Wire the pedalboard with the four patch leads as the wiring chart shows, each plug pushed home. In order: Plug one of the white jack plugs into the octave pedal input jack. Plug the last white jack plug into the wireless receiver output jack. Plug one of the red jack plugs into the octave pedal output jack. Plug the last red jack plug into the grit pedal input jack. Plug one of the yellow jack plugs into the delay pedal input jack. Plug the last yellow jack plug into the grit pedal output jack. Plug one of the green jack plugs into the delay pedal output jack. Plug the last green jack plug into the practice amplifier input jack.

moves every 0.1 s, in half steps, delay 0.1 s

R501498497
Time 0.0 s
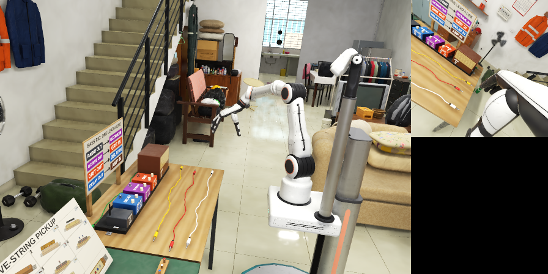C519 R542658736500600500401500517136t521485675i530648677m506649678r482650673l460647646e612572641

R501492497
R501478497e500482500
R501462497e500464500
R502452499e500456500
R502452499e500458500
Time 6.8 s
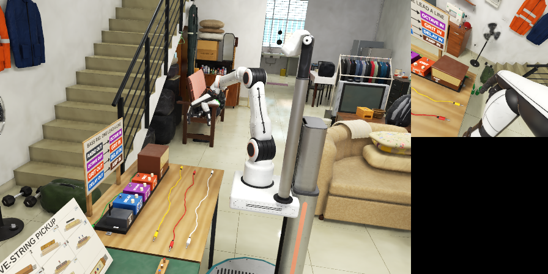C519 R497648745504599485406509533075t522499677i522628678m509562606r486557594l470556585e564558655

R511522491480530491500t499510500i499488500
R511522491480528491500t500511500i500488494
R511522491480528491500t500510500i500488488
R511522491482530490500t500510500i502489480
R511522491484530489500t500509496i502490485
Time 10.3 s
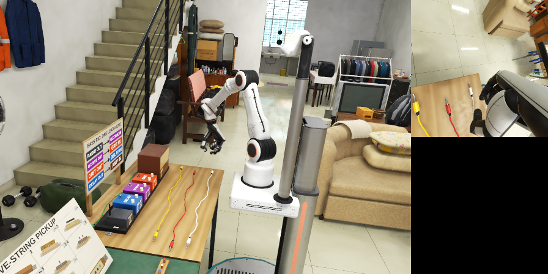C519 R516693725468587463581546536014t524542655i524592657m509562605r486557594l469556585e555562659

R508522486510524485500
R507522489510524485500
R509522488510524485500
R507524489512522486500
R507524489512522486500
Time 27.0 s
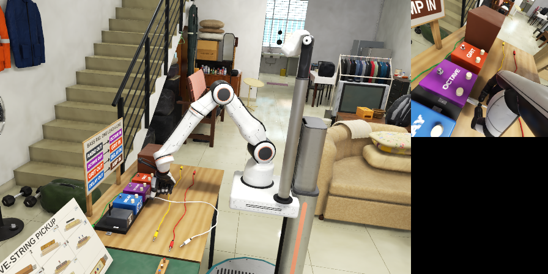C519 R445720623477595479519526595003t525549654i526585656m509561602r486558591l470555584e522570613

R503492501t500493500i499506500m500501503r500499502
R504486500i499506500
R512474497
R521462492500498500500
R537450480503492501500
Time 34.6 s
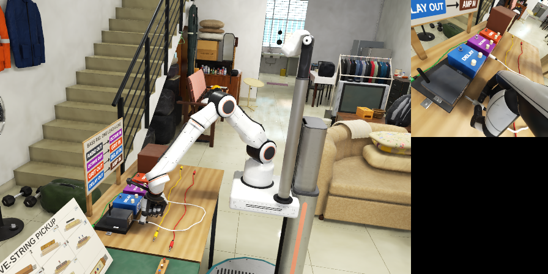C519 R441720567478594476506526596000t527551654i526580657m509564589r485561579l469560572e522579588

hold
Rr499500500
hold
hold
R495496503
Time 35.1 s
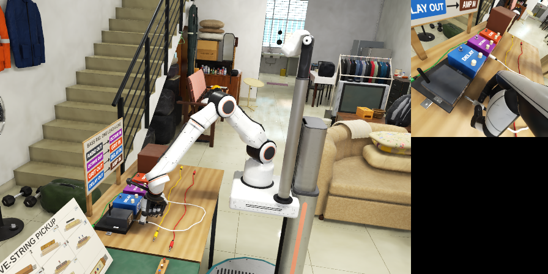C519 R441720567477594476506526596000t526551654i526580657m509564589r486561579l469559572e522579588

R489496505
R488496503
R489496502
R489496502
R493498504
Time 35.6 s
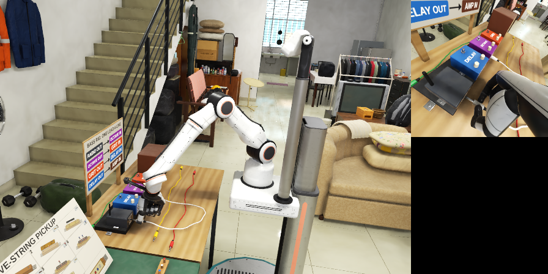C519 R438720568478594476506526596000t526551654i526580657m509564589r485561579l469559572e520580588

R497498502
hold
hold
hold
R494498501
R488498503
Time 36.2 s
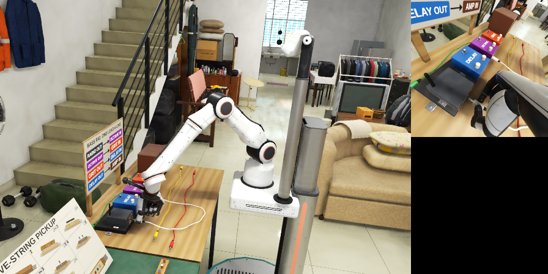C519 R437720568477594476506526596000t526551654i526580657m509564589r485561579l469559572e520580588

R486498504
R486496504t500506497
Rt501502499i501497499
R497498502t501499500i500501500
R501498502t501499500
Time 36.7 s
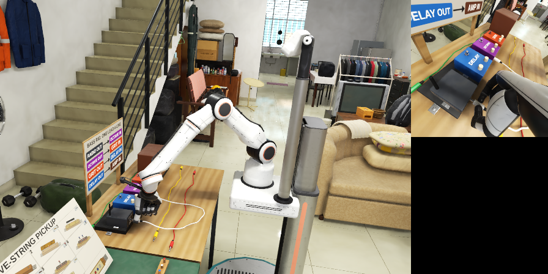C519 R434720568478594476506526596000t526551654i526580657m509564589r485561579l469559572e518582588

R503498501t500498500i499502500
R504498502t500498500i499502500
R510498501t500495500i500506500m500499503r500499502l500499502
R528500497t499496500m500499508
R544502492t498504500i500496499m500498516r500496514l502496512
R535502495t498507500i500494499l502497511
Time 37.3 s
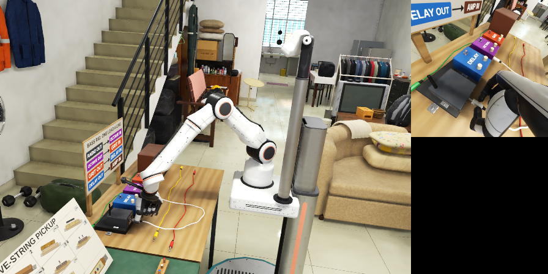C519 R436720568477594476506526596008t526546654i525587657m509563592r486560581l468559574e520580588

Ri500495500
R501498502t500504500i500495500
R498498501
Rt500502500i500495500
R497498502t500499500i500499499
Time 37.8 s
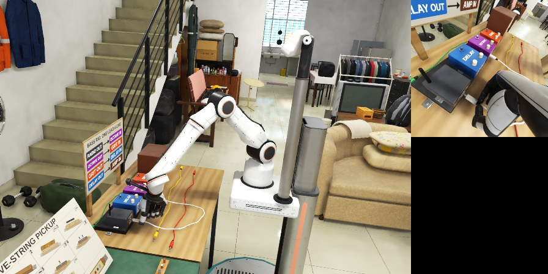C519 R440720567477594476506526596000t524553654i526579657m509561605r486557594l470555585e521579587

R492498502t501505497i501493496m500500498r500501498l500500498
R486496504t502514493i503486492m500500495r500500496l501500496
R483494503t503518491i504482490r500500496
R481494500m500500495r500500496l501501496
R481494500m500500495r500500496l501501496
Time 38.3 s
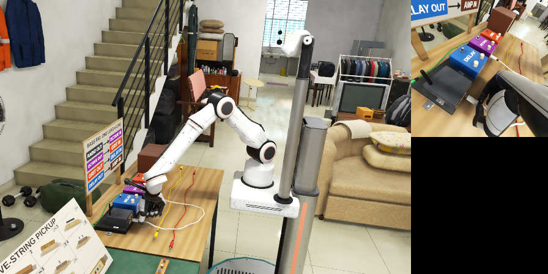C519 R439720568478595476507526596000t523555653i526577656m509561601r486557590l470556581e520580588

R484496500r500501496
R491498501m500500496r500501496l500501497
Rm500500496r500501496l500501497
hold
Rm500501496r500501497l500501497
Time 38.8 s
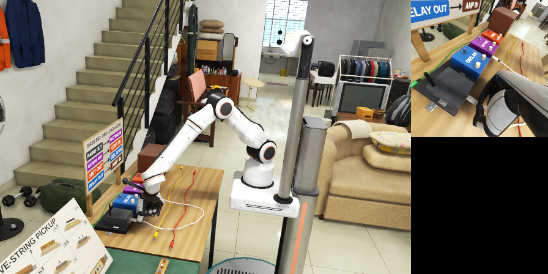C519 R437720568477594476507526596000t523555653i526577656m510562594r486558584l470557576e519581588

hold
R491496501m500501498r500502498l500501498
R488494500m499502498r499502498l500501499
R487496501
R489498502
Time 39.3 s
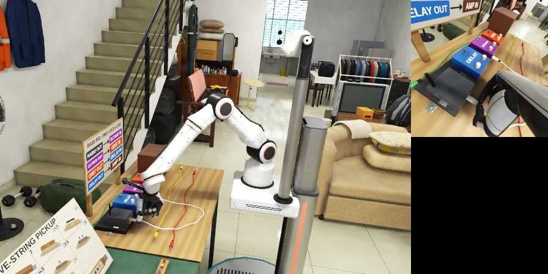C519 R436720568477594476507526596000t523555653i526577656m509563590r486560580l469559573e519581588

hold
R490496499
R496496500
R502498499
R504498500
R504498500500500500500
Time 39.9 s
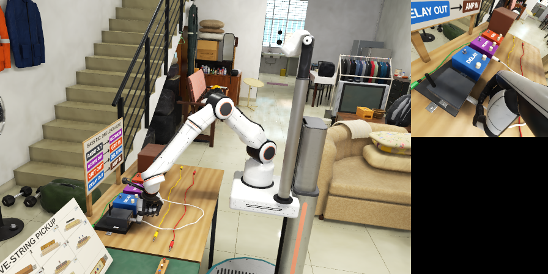C519 R436720568477594476507526596000t524555653i526577656m509564588r485560580l469559572e519581588

R500498500
R494498501m500500501r500501499
Rt502512494i502489493m500498504r500500502l501499502
R498498501t501502499i500499498m500495507r500499505l501498505
Rt501495501i499506500m500500510r500497512l502496509
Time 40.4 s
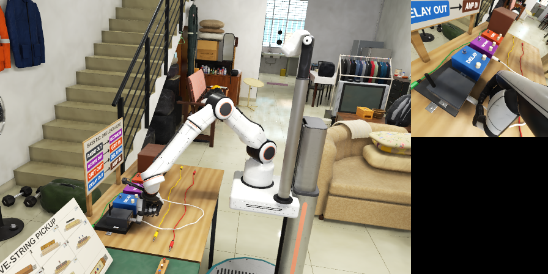C519 R436720568477594477507526596000t524555654i526577656m509564590r486560580l469559573e519581588

R501498502t501494501i499507500m500500508l501497509
R503498501t501494501i499506501m500500505
Rt500498501m500500503r500500503
Ri500500501m500500503r500500502l500500502
Rt500501500i500499500m500500503
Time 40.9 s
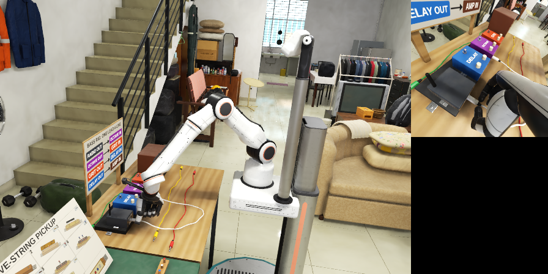C519 R436720568477594476507526596004t525548655i525585657m509561601r486557592l470555583e519581588

Rt500498499i500501499m500500503
R501494502t500493499i499506499m500501503
R503486501t500493500
R512472500500496500500
R521462499500492500500
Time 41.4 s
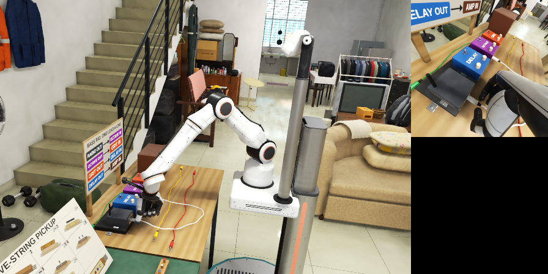C519 R436719568477594476507526596012t525543654i525590656m509562605r486557594l469555585e520580588

R524458497504482502500
R527462495507474503500
R529466494507468503500
R531468493507466503500
R534470491507466503500
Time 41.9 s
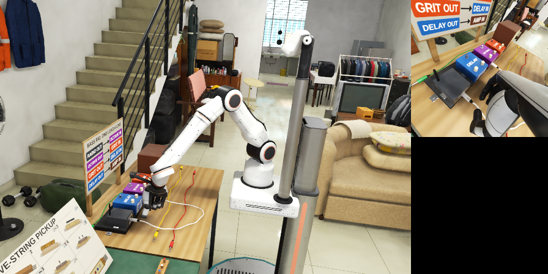C519 R442709566480595475487522597014t525542655i524591656m509562605r486557594l469555585e529571591

R534474491507466503500
R537478487505464504500
R537482484505464504500
R536488483507466503500
R537496480507464503500
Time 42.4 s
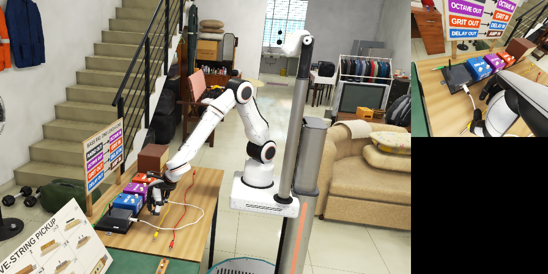C519 R452703563485596475455516588014t525542655i524591656m509562605r486557594l469555585e540563594

R538502482507464503500
R538504482507464503500
R537506484504466502500
R539508483504466502500
R537510484505466504500
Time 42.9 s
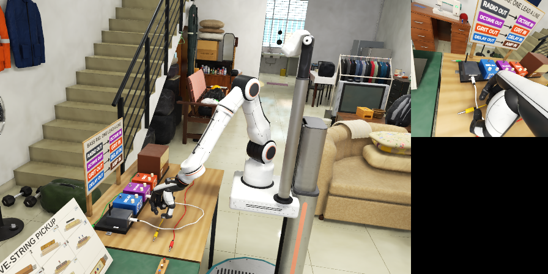C519 R462704557491597477427509568014t525542655i524591656m509562605r486557594l469555585e547560596

R537512484507464503500
R534516486507466503500
R530518489504470502500
R526520489504472502500
R521520492504474502500
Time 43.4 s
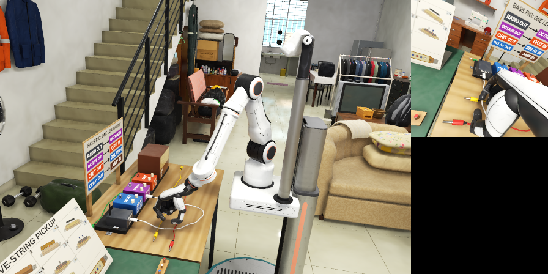C519 R472708553495598481409504541014t525542655i524591656m509562606r486557594l469555585e550559595

R517522494504476502500
R515520493501478502500
R511522495501480502500
R511526498501482502500
R506526499501488502500
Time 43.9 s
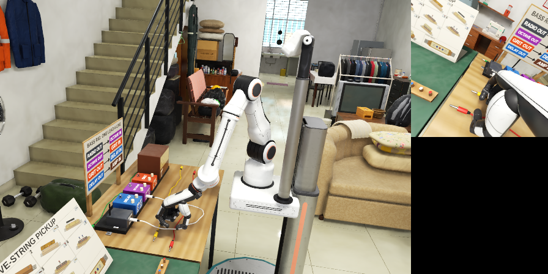C519 R476714551497599484402501520014t525542655i524591656m509562605r486557594l469555585e547560593

R503522498501492502500
R502514499
hold
hold
hold
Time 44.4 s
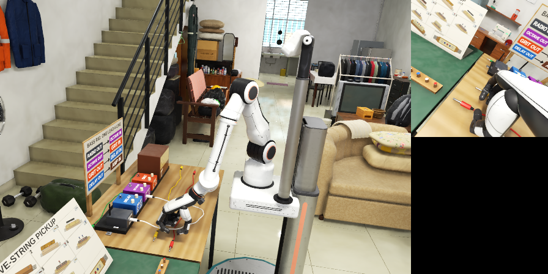C519 R477719550498599485401500513014t525542655i524591656m509562606r486557594l469555585e544563590

R500512484t500502500
R498526466i500498500
R496536467500498500500
R498538478t500503500i500498500
R500534488t500504500i501495500
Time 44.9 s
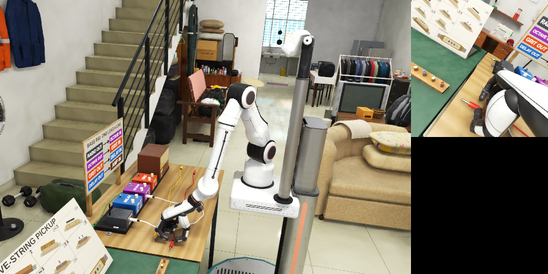C519 R476726544498599485401500512011t525543655i525590656m509562605r486557594l469555585e541567585

R501524495
R500510500t500503500i501495500
R501504502i500495500
Rt500502500
Rt500502501i500496501
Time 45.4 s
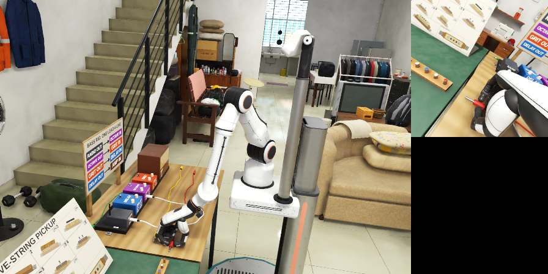C519 R476730543498599484401500512003t525548654i526583656m509562605r486557594l469555585e538571581

Rt500498500i500500501
Rt500501499i500497498m500500499r500500499l501501499
Rt500506497i501494496m500499495r500500496l501501496
R504492502t501512495i502489494
R503476505t502516493i503486492m500500495r500500496l501501496
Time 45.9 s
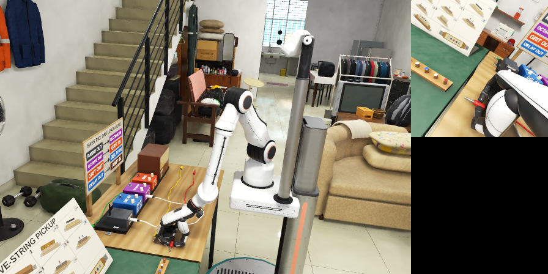C519 R476730543498599485401500512000t525549653i526580655m509562602r486557591l470556582e537571580

R500458516497504499500i503486493m500500495r500500496l501501496
R500450528497510499500t501512496i502488495r500501496
R500450535498516497500t501507498i501492497m500500496r500501496l500501497
R499456538497520495500m500500496r500501496l500501497
R496462540495522496500t502510496i502490495m500500496r500501496l500501497
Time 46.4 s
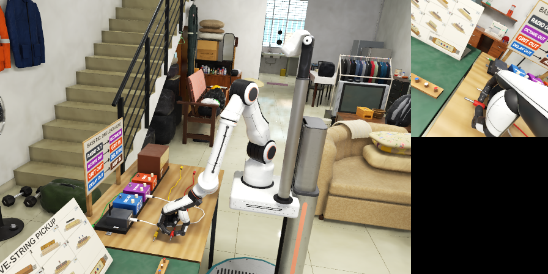C519 R476719548498598482402501521000t524550653i526580656m509562595r486558585l470558577e544564588

R493464542496526498500t502512495i502488494m500500496r500501496l500501497
R493468546497528495500t502514494i502487493m500501497l500501497
R492468552497528495500t502515493i502485492m500502498r499502498
R490470560495532496500t503516493i503484491m500502498
R488472566494534494500t503517492i504483491r499502499
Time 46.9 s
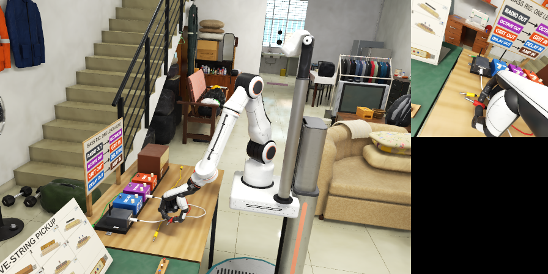C519 R474709561496598478411506545000t524551653i526580656m509563590r486560580l469559572e550558598

R488476568496534493500
R487480571497536495500
R487486571497536495500
R487490571494534494500t506517492
R488492573494534494500
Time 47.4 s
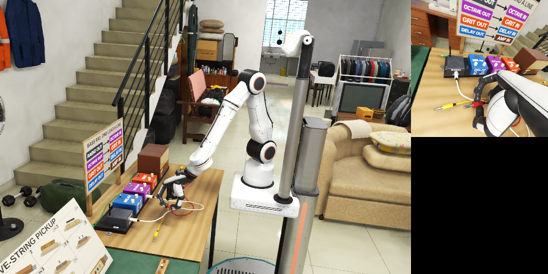C519 R470704579493596474431514571000t522552653i538576655m509564589r485561580l469559572e553555606

R491496573497536495500t507517492i491485490
R491502573497536495500t507515493i491486491
R492506575497536495500t508517492i493484490
R492510572495536496500
R493512570495534496500t508518491
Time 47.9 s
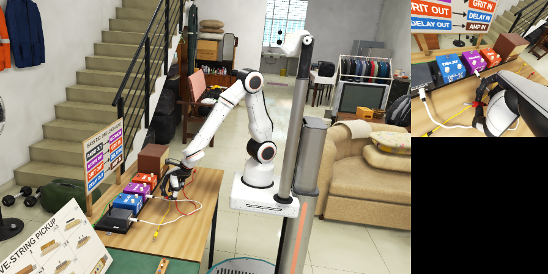C519 R467704598489595472459522589000t524551654i530579656m509564589r485561580l469559572e552555611

R493516570495534496500t506518491i503485492
R490518569497536495500
R489522567497536495500
R487524567495536496500t502518491i502484491
R482528562495534496500
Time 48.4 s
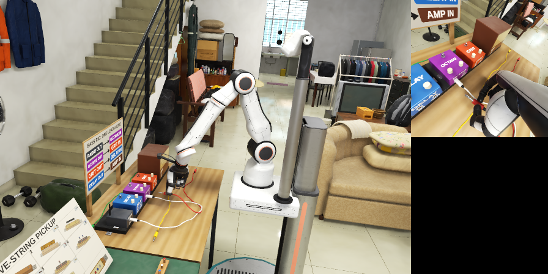C519 R464710617483594471492528596000t529551654i528579657m509564589r485561580l469559572e544557615

R473530560497532495500i500483490
R467532553498524497500
R465530542499516498500i498482489
R468524529
R475514517i500483490
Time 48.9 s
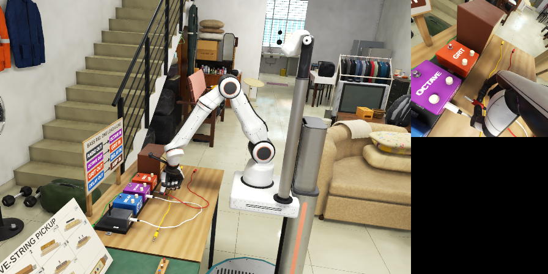C519 R456719631480594471515532593000t528551654i526579656m509564589r485561580l469559572e530564619

R486504508i503485491
Rt502516492i503486492r500501499
Rt501514493i502488493
R503498501t501510496i501492496m500501499r500501498l500501499
Rt500508497i501494497
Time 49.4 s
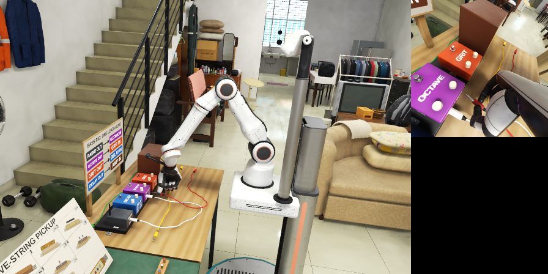C519 R453720633480594472515531594000t528551654i526579657m509564589r486561579l469559572e527566620

Rr500500499
Ri501493496l501499501
R498498501503488501500
R495496503502476499500
R497496502500482500500t500509496i501492496m500499501r500500501
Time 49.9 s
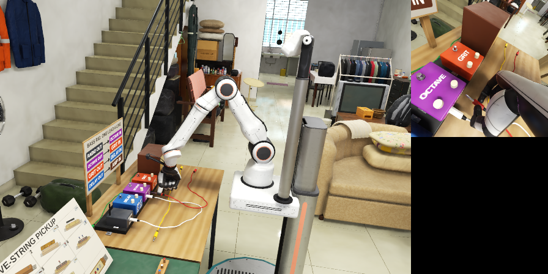C519 R452720633482594471509530595000t528551654i526580657m509565588r486561579l469559572e527566620

Rt500511495i502490495
R501498502t500510495i502491495r499500500
Rt500508496i501492496
hold
hold
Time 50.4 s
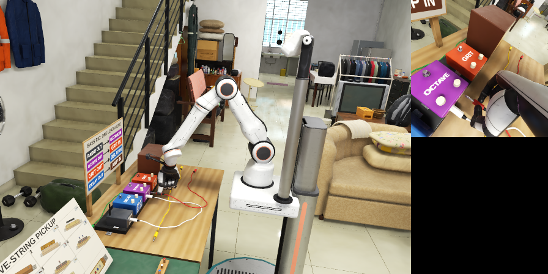C519 R452720633483594470504531595000t527551654i526580657m509564589r485561579l469559572e527566621

R496498500500502500500
R489498502
R488500503
R489500505
R490498503
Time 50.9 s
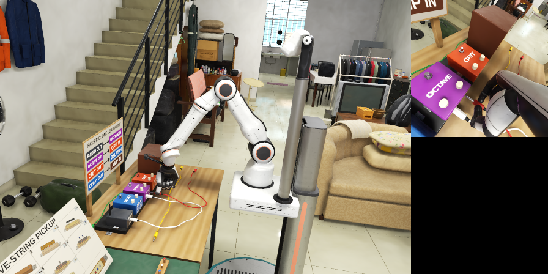C519 R449720633483594470505531595000t527551654i526580657m509564589r485561579l469559572e526567621

R492498502
hold
hold
hold
R494496501
R488498503
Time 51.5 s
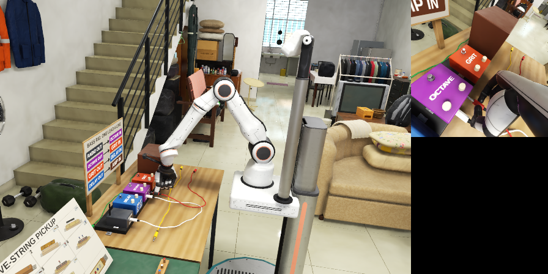C519 R448720634483594470505531595000t527551654i526580657m509564589r485561579l469559572e525568621

R486498504
R487498501t500506498i501493497
Rt501502499i500498499
R494498501t502500500i500501500l500500501
Rt502499500i500502500l500500501
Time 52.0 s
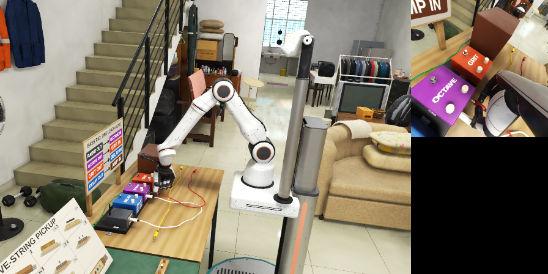C519 R446720634483594471505531595000t525550654i526580657m509564589r485561579l469559572e523569621

R501500502t501498500i500502500l501500500
R504500500t501497500i500502500l501500500
R509498499t500496500i499504500
R527498495t500496500
R544500492t497504501i500496500m499498517r501496514l502496512
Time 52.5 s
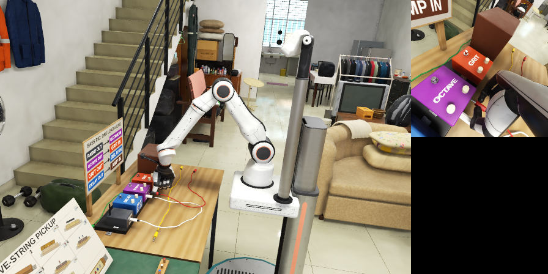C519 R445720634483594470505531595006t527547654i525584657m509564589r485561579l468559572e524568621

R534500494t498507501
Ri501495500
R500498500t500504500i501494500m500501503r500500503
R498498501t500501498i500496498
R498498501t501507495i501491494m500500497r500501497l500501497
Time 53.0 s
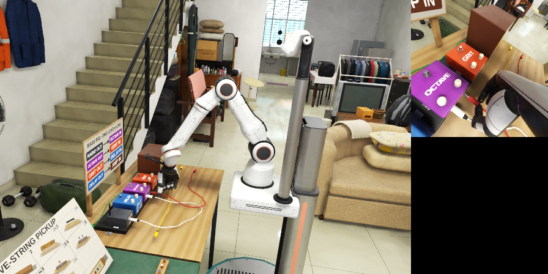C519 R451720633483594471505531595000t524551655i526581658m509561605r486557593l470555584e526566620

R497498502t502514492i503486491m500500495r500500496l501500496
R491498501t503517491i504484490r500500496l501501496
R484498500t503517492i504483491m500500495r500500496l501501496
R479494501m500500496r500500496
R481492500t501517492m500500496r500501496l500501497
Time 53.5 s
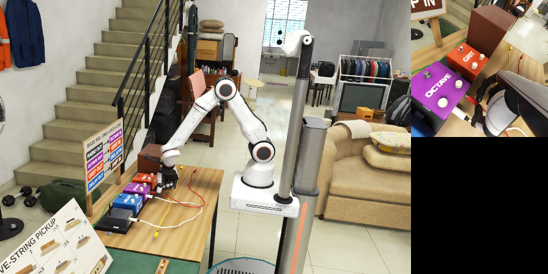C519 R450720633483594471506531595000t526552654i531578656m509562599r486557588l470556579e525567620

R484496500t504518492m500500496r500501496l500501497
R487498501m500500496r499501496l500501497
R488498500m500500496r499501496l500501497
R488498500m500501496
Rt505518491i504482490r500502498l500501498
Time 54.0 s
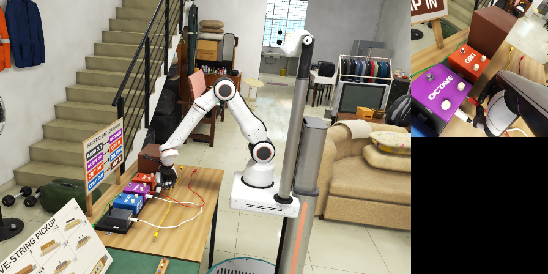C519 R448720633483594471506531595000t522553654i526578656m509562593r486558582l470558574e525568621

hold
Rm500501499r500502499l500501499
R484494500
R479492501
R481494500
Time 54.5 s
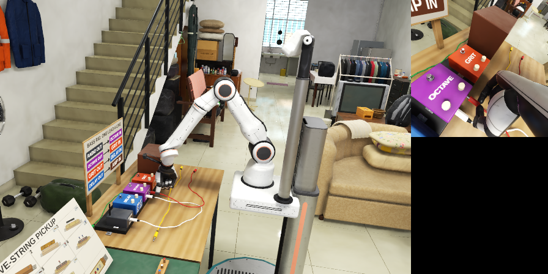C519 R448720633483594471506531595000t522553654i526578656m509564589r486561580l469560572e525568621

R486498497
hold
R489500497
R490502499
R489500502
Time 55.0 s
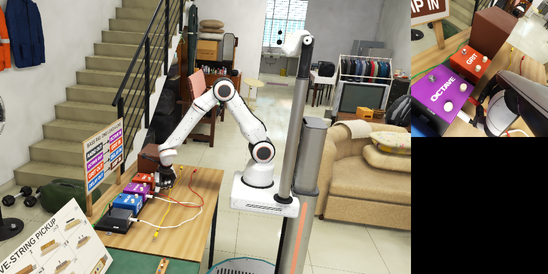C519 R447720633483594471506531595000t522553654i526579656m509564589r486561580l469560572e524568621

R492498502
R492496502
R493494500
R493494497
R498498497
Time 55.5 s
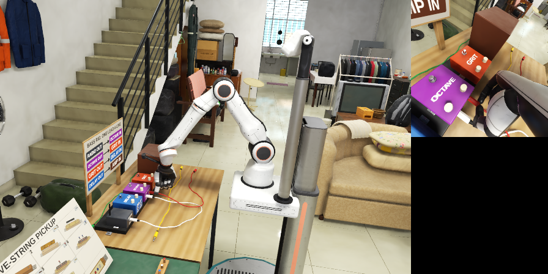C519 R447720634483594471505531595000t522553654i526578656m509564589r486561580l469560572e524568621

R503502498
R506502499
R506500499500500500500
R502500499
R495500499i503483491
